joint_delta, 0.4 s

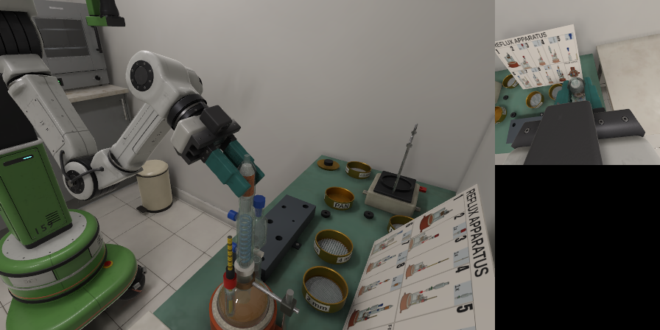R joints 5 34 -22 109 -6 -88 19, 979 28 352, 82 -3 -57, -4 -100 0, 28. Torso joints 507. Base. Camera 1154 -251 553, -47 75 -47, 84 54 2

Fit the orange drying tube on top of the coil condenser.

R499499499500499501501513 B500500500
